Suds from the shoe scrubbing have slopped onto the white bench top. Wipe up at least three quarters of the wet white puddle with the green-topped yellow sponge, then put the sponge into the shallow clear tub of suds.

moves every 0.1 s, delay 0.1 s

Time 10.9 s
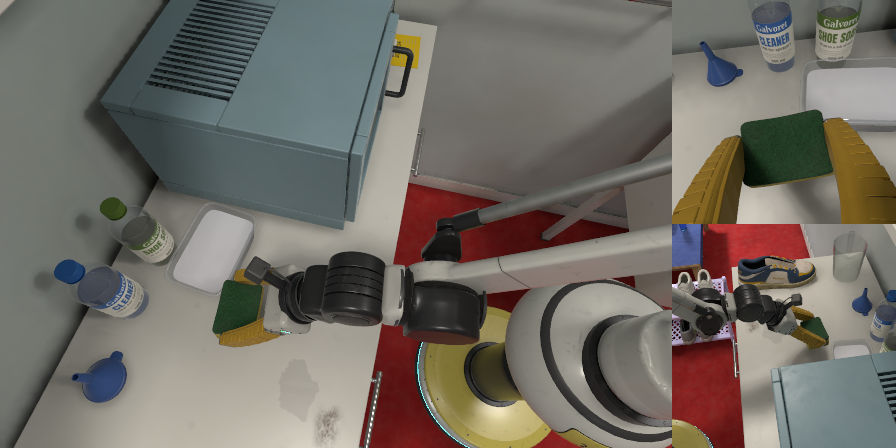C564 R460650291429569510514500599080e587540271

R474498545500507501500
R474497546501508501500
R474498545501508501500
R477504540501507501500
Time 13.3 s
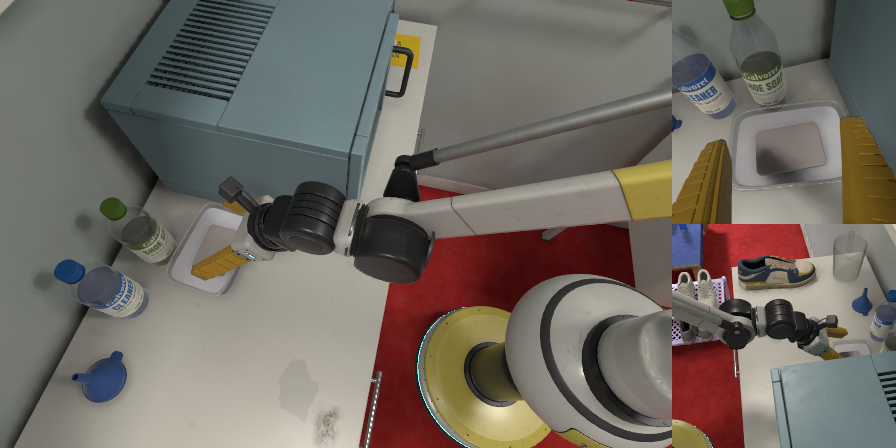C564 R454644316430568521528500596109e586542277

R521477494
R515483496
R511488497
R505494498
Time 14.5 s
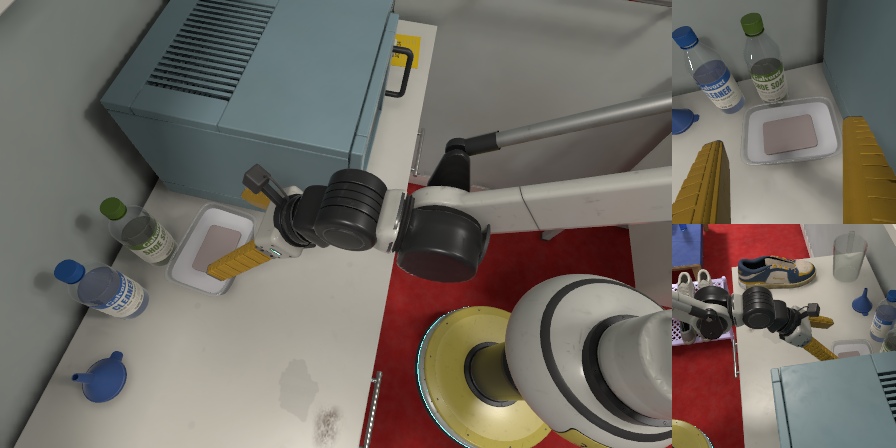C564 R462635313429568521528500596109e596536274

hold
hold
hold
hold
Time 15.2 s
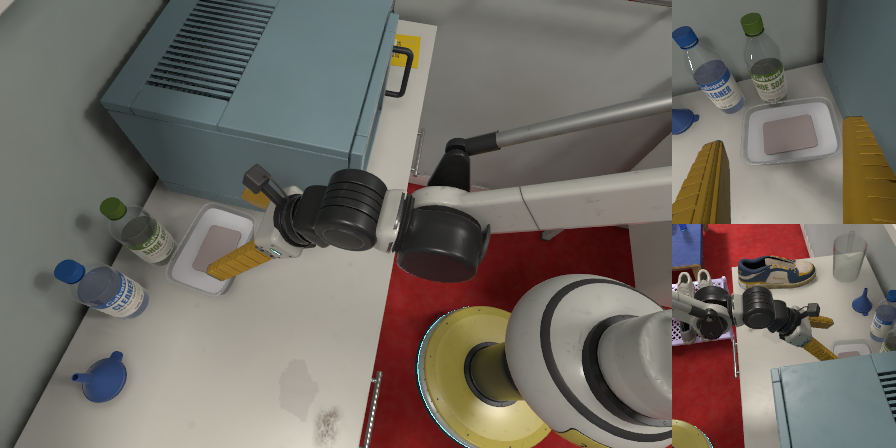C564 R462635313429568521528500596109e596536274

done
